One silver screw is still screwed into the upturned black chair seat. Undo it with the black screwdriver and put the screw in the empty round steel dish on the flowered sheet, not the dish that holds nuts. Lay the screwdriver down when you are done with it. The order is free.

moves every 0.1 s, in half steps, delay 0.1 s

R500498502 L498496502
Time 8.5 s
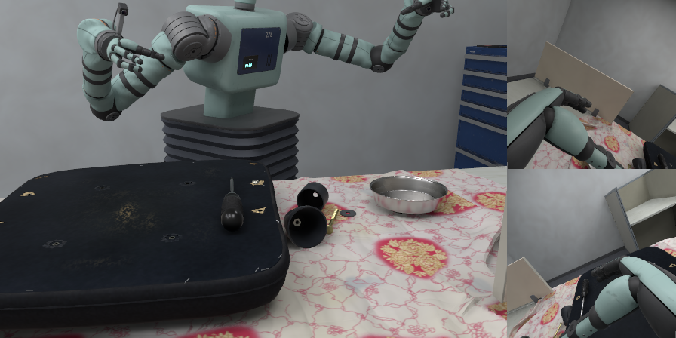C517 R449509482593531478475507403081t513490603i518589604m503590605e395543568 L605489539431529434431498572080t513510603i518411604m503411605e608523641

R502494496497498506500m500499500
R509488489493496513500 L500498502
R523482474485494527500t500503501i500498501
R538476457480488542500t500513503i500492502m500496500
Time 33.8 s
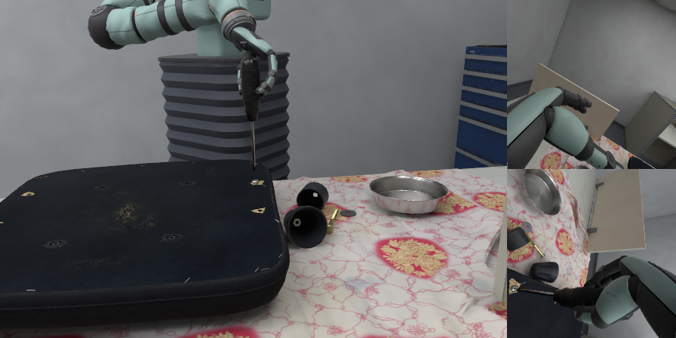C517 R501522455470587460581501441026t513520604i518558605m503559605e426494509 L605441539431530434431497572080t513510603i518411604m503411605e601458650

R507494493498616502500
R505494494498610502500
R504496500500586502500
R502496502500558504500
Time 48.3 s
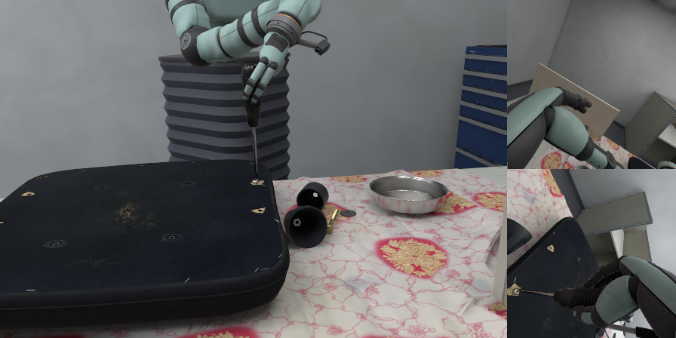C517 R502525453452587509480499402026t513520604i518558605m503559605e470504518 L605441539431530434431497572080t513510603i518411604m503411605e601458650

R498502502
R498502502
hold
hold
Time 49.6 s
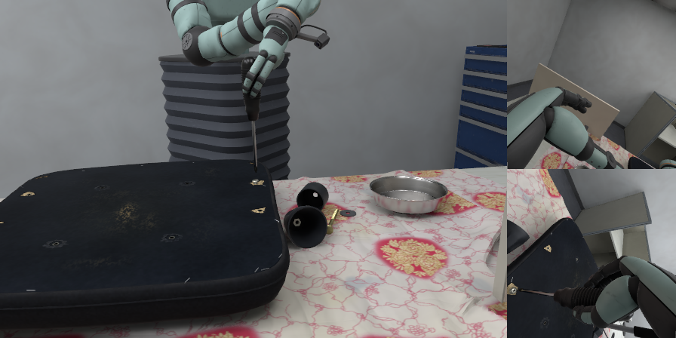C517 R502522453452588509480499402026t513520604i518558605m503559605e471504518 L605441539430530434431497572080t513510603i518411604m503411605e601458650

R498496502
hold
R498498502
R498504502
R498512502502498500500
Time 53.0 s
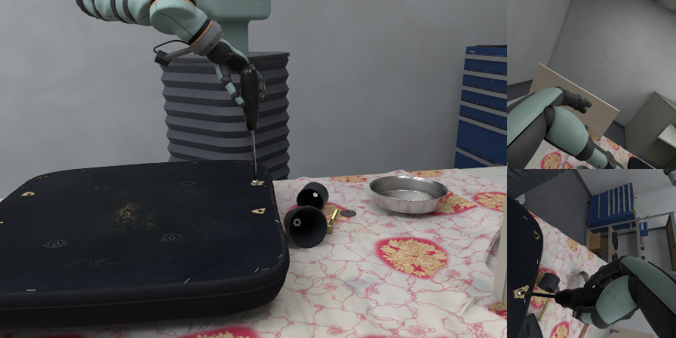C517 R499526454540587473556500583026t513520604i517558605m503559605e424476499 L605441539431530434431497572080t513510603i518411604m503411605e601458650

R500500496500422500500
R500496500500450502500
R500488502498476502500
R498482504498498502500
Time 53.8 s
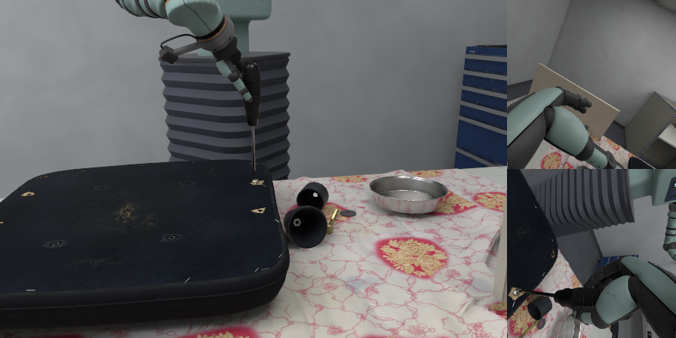C517 R499524454548588492516500599026t513520604i518558605m503559605e439475495 L605441539431530434431497572080t513510603i518411604m503411605e601458650

R505484513498612500500
R507486511498610498500
R509490509498600496500
R509494507498590496500e467464505
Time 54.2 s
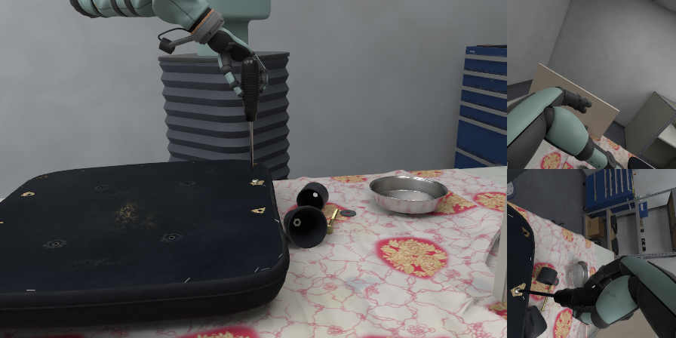C517 R499522455526588460581502558026t513520604i518558605m503559605e415474502 L605441539430530435431497572080t513510603i518411604m503411605e601458650

R513496509498586498500e493522511
R514494505498590498500e518584524
R508492497498598498500e546600523
R509490495496608498500t501525492m501493498e577594515
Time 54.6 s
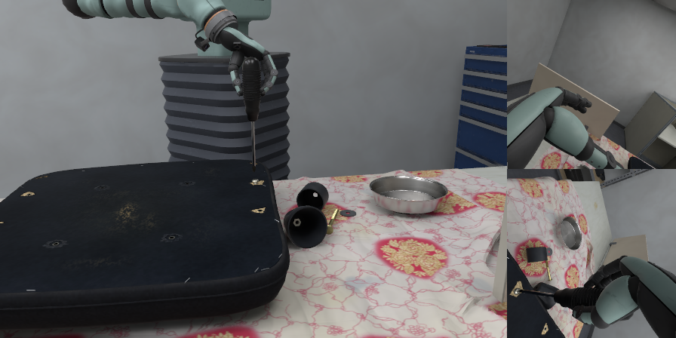C517 R501522455496588452600502495026t513520604i518558605m503559605e413478505 L605442539430530435431497572080t513510603i518411604m503411605e601458650

R511492495496614498500e609590515
R511492495496616500500
R509494493498618500500
R507494491498616500500
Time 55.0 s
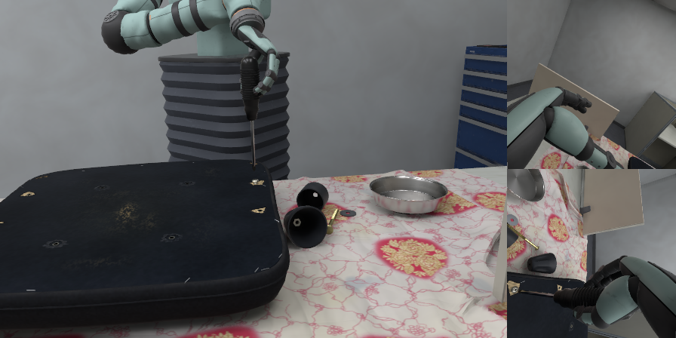C517 R501522454463588470564501423026t512520604i518558605m503559605e434497509 L605441539431530434431497572080t513510603i518411604m503411605e601458650

R505494494498606502500
R502496500498582504500
R500496502500554504500
R498496502500526502500
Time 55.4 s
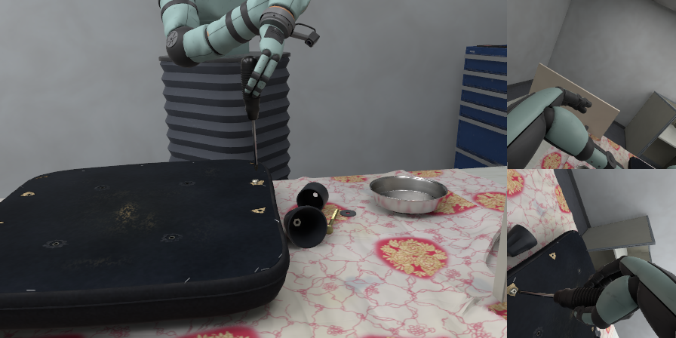C517 R502521453452588504493501400026t512520604i518558605m503559605e465504515 L606442539431530434431497572080t513510603i518411604m503411605e601458650

R498496504498508502500
hold
hold
R498504498
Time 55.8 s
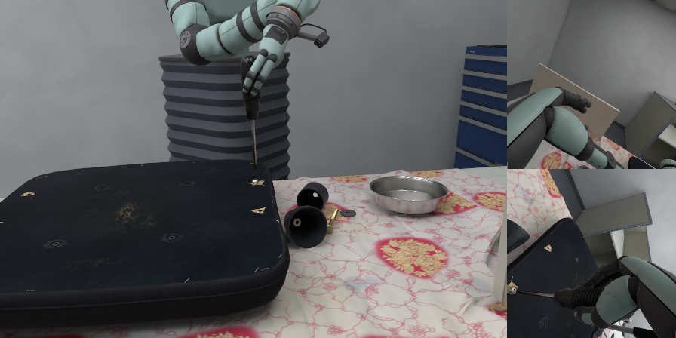C517 R502521453452587509481500402026t512520604i518558605m503559605e470503517 L605441539431530434431497572080t513510603i518411604m503411605e601458650

R498510496
R498510498t504524492i499484495m500492497
R500504500
R500500502
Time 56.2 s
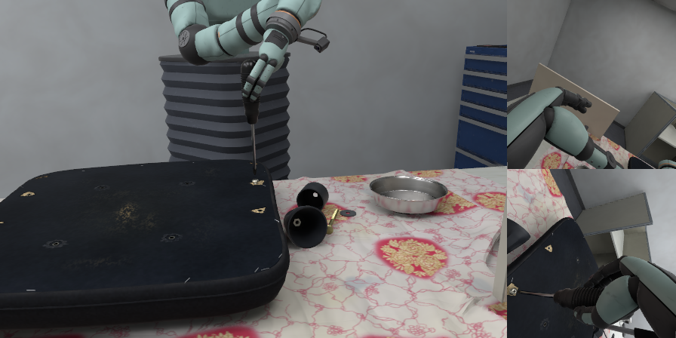C517 R501524453452587509481500402026t512520604i518558605m503559605e469503516 L606442539430530434431497572080t513510603i518411604m503411605e601458650

R498498502
hold
hold
R501496506502502498500
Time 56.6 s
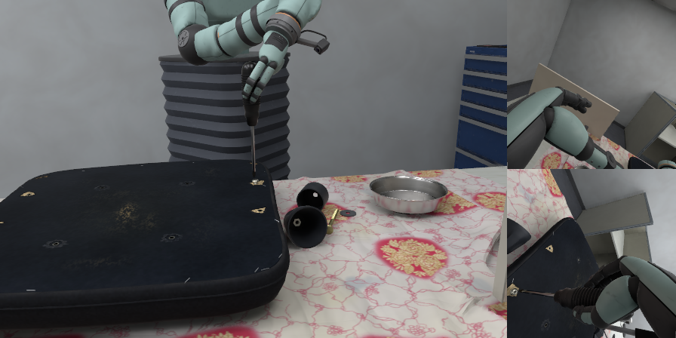C517 R502524452452587509481500402026t513520604i517558605m503559605e469503516 L605441539431530434431497572080t513510603i518411604m503411605e601458650

R503498508
R501500506
R500502504
R498504502
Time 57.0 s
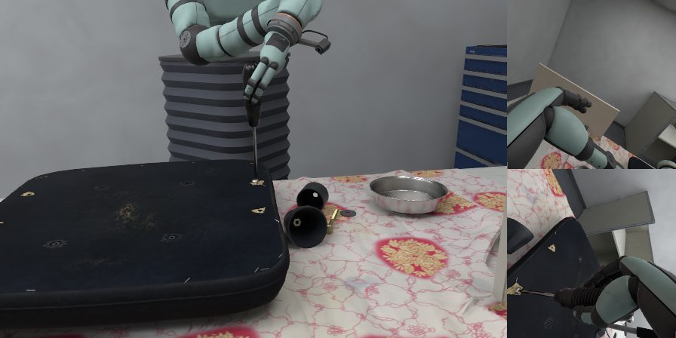C517 R502525453453587511480501402026t513520604i517558605m503559605e470503517 L606441539430530434431497572080t513510603i518411604m503411605e601458650

R498504502
hold
R498498502t502525492
hold
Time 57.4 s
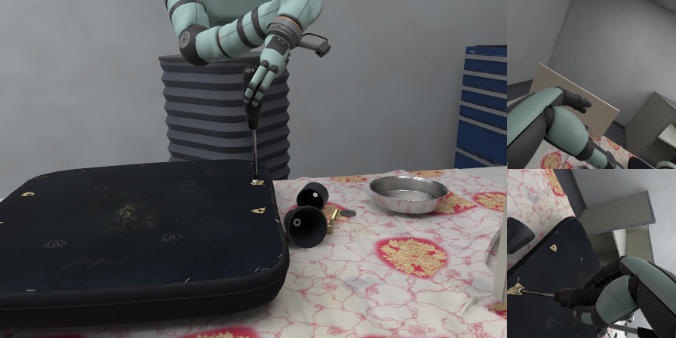C517 R502526453453587510480501402026t513520604i517558605m503559605e470503517 L605441539431530434431497572080t513510603i518411604m503411605e601458650

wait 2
R498498502500498500500
R500500504500486500500
R499502506500468500500e453504487
R497502508498442500500
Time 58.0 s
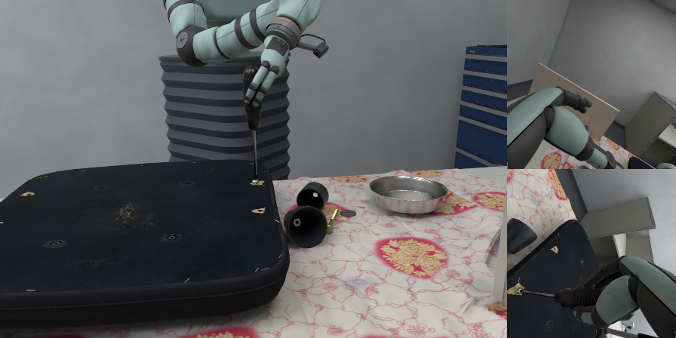C517 R502526454452587507488501401026t513520604i517558605m503559605e468504517 L606441539430530434431497572080t513510603i518411604m503411605e601458650

R495502510500416498500
R493502511502402498500
R491502511502398500500e355444462
R489502511502396500500
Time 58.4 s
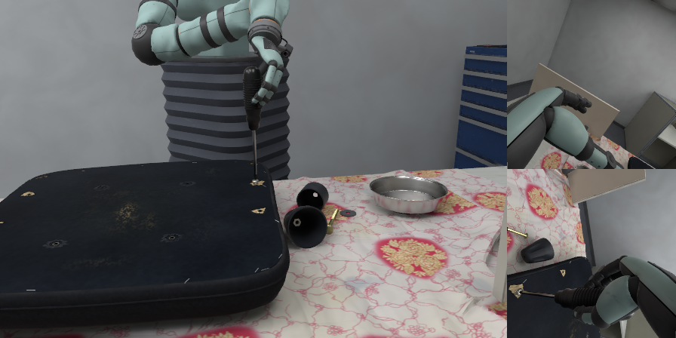C517 R502526454458587476549500413026t512520604i517558605m503559605e444502511 L605441539430530434431497572080t513510603i518411604m503411605e601458650

R489502509502394500500
R489502507502394500500
R489502507502396498500
R487502505502408498500
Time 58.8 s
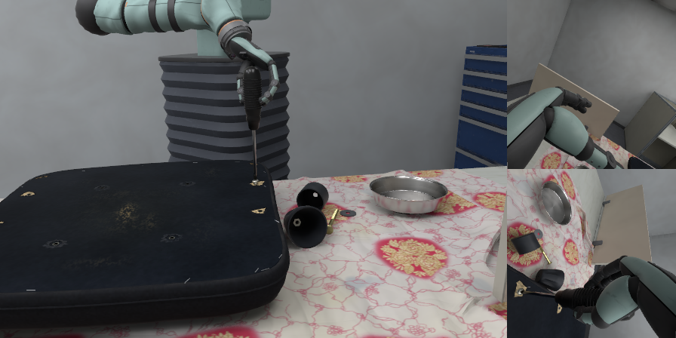C517 R501527456486587453596502473026t512520604i517558605m503559605e418484506 L605441539430530434431497572080t513510603i518411604m503411605e601458650

R488502499502424498500
R487502493502432500500
R487502489500426500500
R489500491500418498500
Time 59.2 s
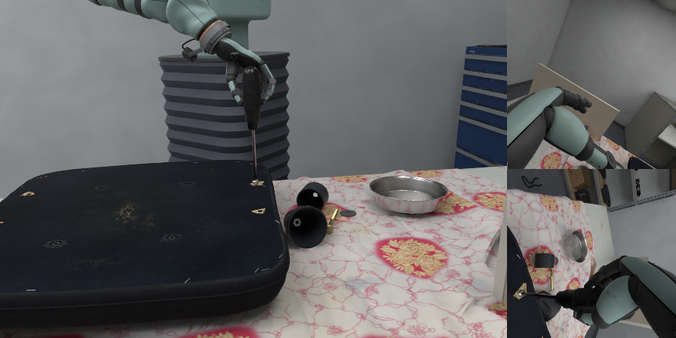C517 R500527455513588454595502530026t512520604i517558605m503559605e412465501 L605441539430530434431497572080t513510603i518411604m503411605e601458650

R490500495502408498500
R493502493502400498500
R497502492500398498500
R499500492500400500500
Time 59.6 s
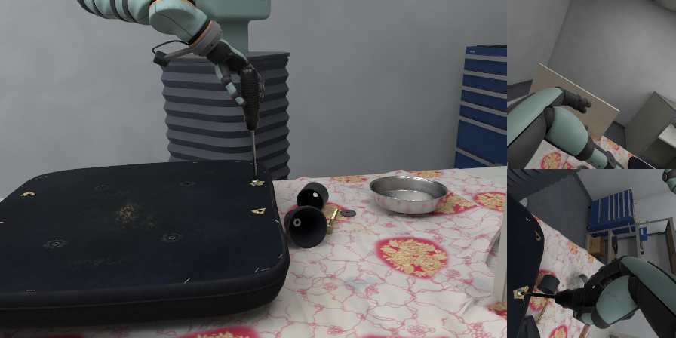C517 R499526454542587475553499585026t512520604i517558605m503559605e422474499 L605441539431530434431497572080t513510603i518411604m503411605e601458650

R499500494500416502500
R500500496500440502500
R500494500498466502500
R500484504498486502500
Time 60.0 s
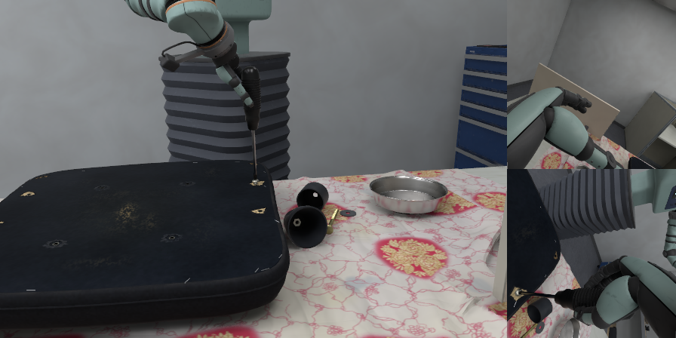C517 R499526453550587500501500600026t511520604i517558605m503559605e446473493 L606442539431530434431497572080t513510603i518411604m503411605e601458650

R497480506500508502500e486506503
R497484506500530500500e451514507
R499488510500558500500
R501484512500586500500
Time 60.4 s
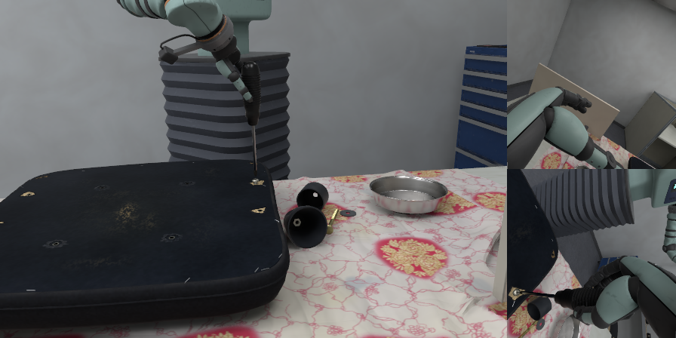C517 R499524454548587493514500599026t512520604i517558605m503559605e443474494 L605441539431530434431497572080t513510603i518411604m503411605e601458650

R503484512500604500500
R505488513498612500500
R507492511498604498500
R509494509498588496500
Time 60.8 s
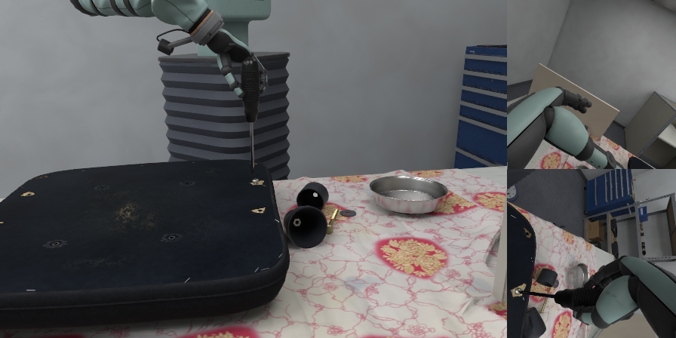C517 R499522455528588461579502561026t512520604i517558605m503559605e417474501 L605441539430530435431497572080t513510603i518411604m503411605e601458650

R509496507500580498500
R511496509500578498500e495508506
R513496507498578498500e510578523
R508494501498584498500e532600523
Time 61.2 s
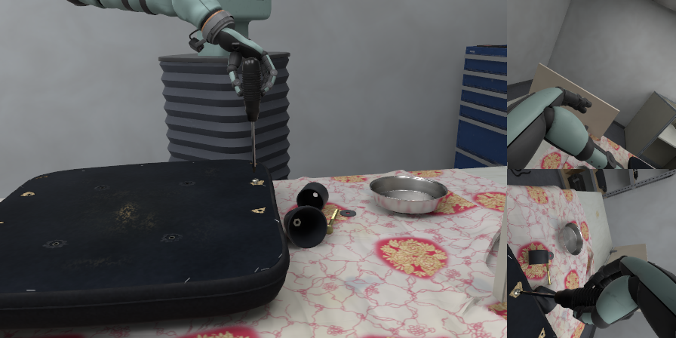C517 R501523456501588452600501505026t512520604i517558605m503559605e411468503 L605442539430530435431497572080t513510603i518411604m503411605e601458650

R506494499498598498500e563596516
R508494497498608500500
R511494493498612500500
R511496493498612502500
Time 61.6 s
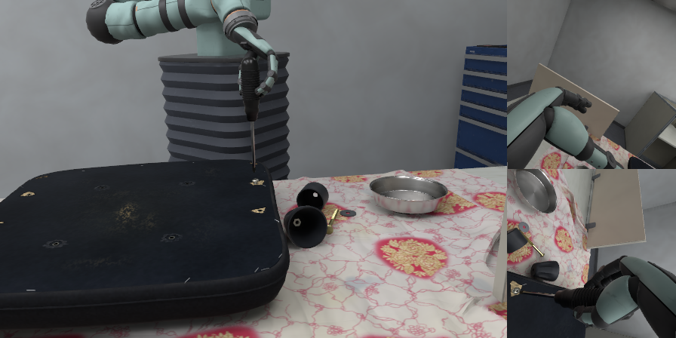C517 R501522455469588464577500436026t512520604i517558605m503559605e423489506 L605441539431530434431497572080t513510603i518411604m503411605e601458650

R509494495500606502500
R504494496500594502500
R502496498500580504500
R500498500500564504500
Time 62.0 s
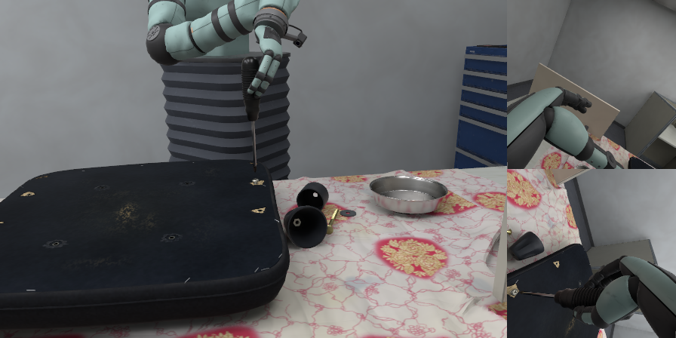C517 R502522453453588495512501401026t512520604i517558605m503559605e452502511 L606442539431530434431497572080t513510603i518411604m503411605e601458650

R500500502500546504500
R500502502502528502500
R500502502502512502500
R500502502500504502500
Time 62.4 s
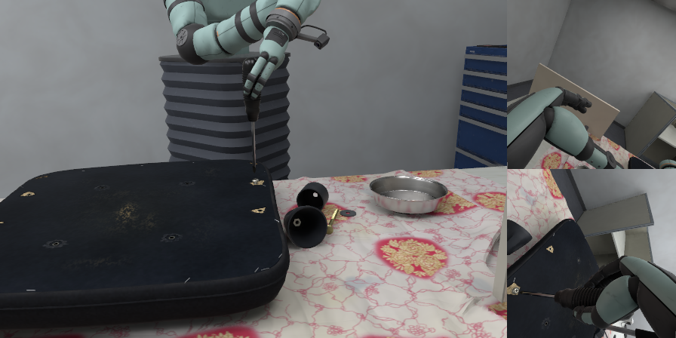C517 R502523453453588510481501402026t512520604i517558605m503559605e469502515 L606441539431530434431497572080t513510603i518411604m503411605e601458650

hold
R498498502
hold
hold
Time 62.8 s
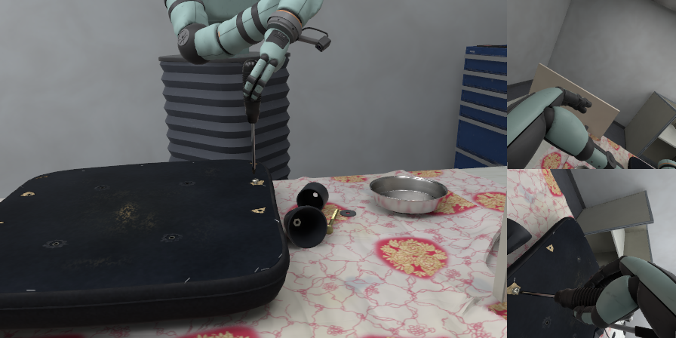C517 R502523453452587510480501402026t512520604i517558605m503559605e469502515 L605441539431530434431497572080t513510603i518411604m503411605e601458650

hold
R502500502500498500500
R506502503
hold
hold
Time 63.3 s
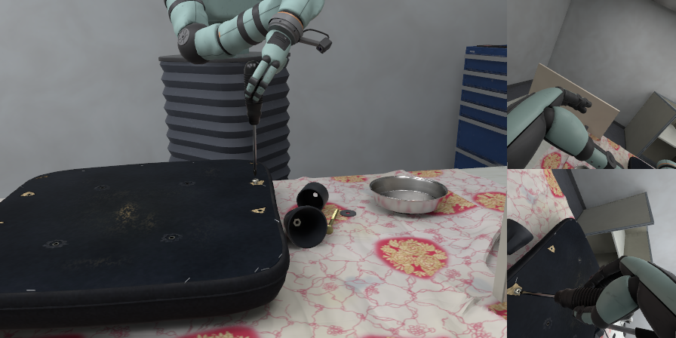C517 R503524453452587510481501402026t512520604i517558605m503559605e469502515 L605441539430530434431497572080t513510603i518411604m503411605e601458650

hold
R500496502498500500500
R500498500
R500500500
R500502502
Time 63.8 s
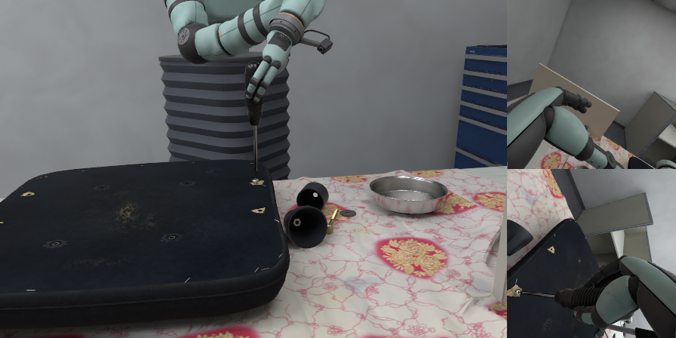C517 R503524453452587509481500402026t512520604i517558605m503559605e469502515 L605441539431530434431497572080t513510603i518411604m503411605e601458650

R500504504
R498504502
R498502502
hold
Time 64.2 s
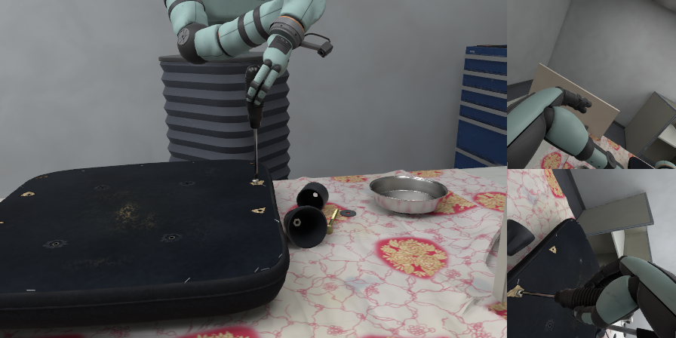C517 R503526453452587509481500402026t512520604i517558605m503559605e469502515 L606441539431530434431497572080t513510603i518411604m503411605e601458650

hold
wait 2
R500498502500498498500
R500500504500486498500
R497502506500468500500
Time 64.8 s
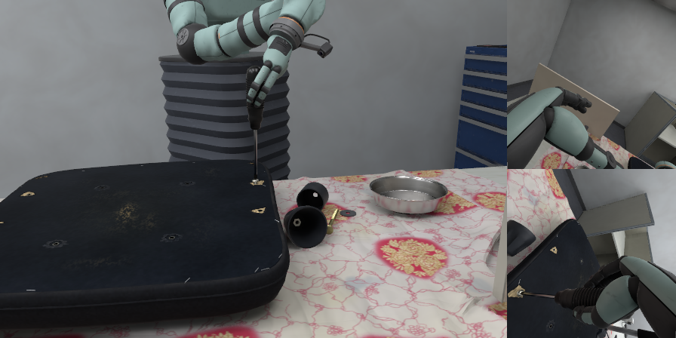C517 R503526453453588508483500401026t512520604i517558605m503559605e469502515 L606441539430530434431497572080t513510603i518411604m503411605e601458650

R495502510500440500500e414500478
R495500512500416500500e377486466
R490502515500404500500e359464462
R489502515500398500500
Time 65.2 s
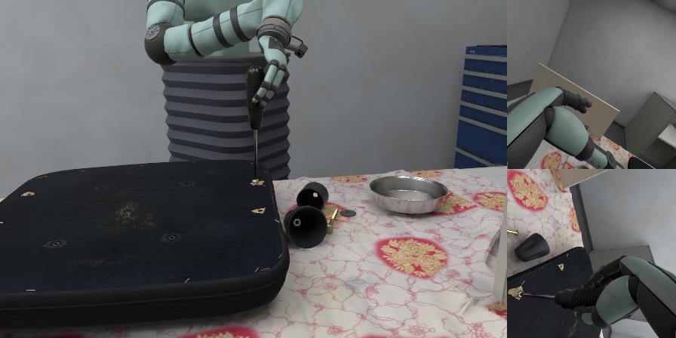C517 R503526454454587484532499405026t512520604i517558605m503559605e451502511 L606441539430529434431497572080t513510603i518411604m503411605e601458650

R487500515502396500500
R485502511502396500500
R485502509502396500500
R485502507502398500500t503525491m501493498
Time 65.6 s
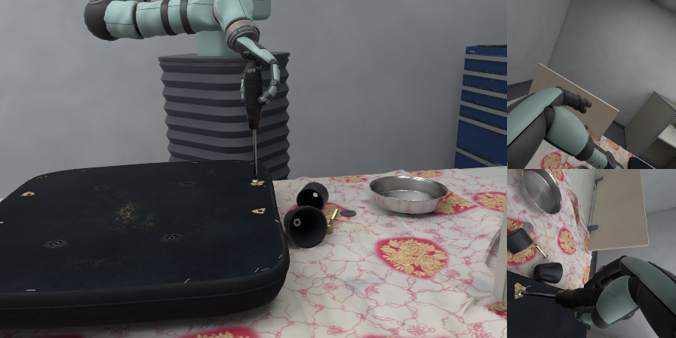C517 R502527456478587456589500455026t512520604i517558605m503559605e422487506 L605441539430530434431497572080t513510603i518411604m503411605e601458650

R486502503502412500500
R486502499502428500500
R486500495502438500500
R485500489500438500500e502490496
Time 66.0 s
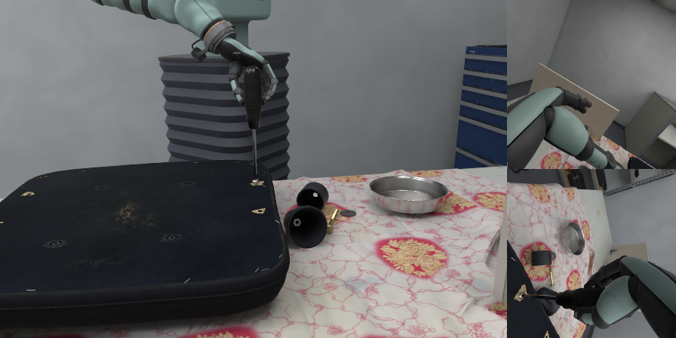C517 R500527457507587452599501516026t511520604i517558605m503559605e412465501 L605441539431530434431497572080t513510603i518411604m503411605e601458650

R487500491500430500500e507550509
R488500495502424500500
R489502493500412500500
R491502489500402500500
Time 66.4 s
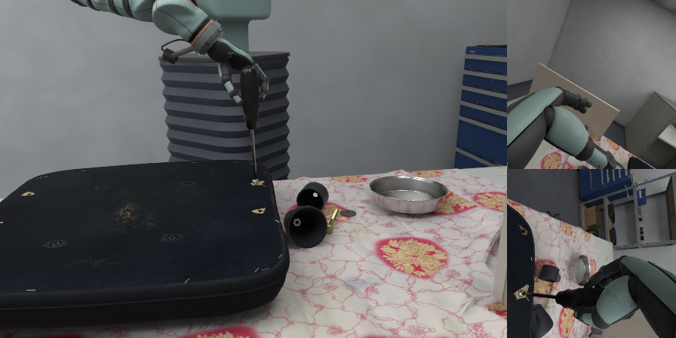C517 R498526456531587462577501564026t511520604i517558605m503559605e414469501 L605441539431530434431497572080t513510603i518411604m503411605e601458650

R493500487500400500500
R497500488500402500500
R501500490500422502500
R500498496498448502500
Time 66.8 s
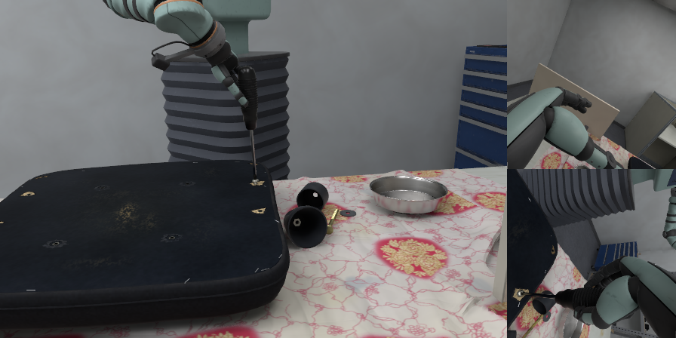C517 R498526454550586493515500599026t511520604i517558605m503559605e436474495 L605442539431530434431497572080t513510603i518411604m503411605e601458650

R498490502498472502500
R498482504500492502500t504524491i500483494
R498482504500516502500
R497486508500538502500e437514510
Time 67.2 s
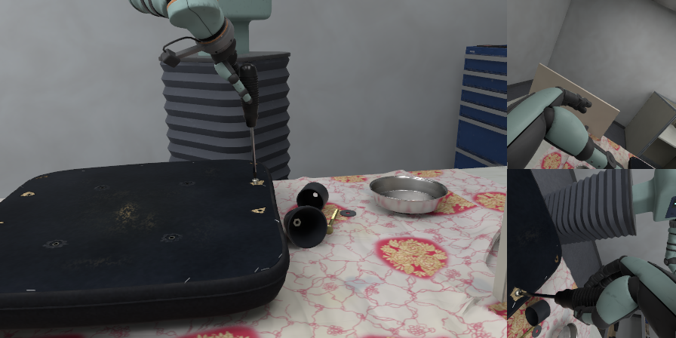C517 R498524453550587500499500600026t512520604i518558605m503560605e447472493 L606441539431530434431497572080t513510603i518411604m503411605e601458650

R501486514500568500500
R502484516498594500500
R504484517498606498500
R508490517498610498500
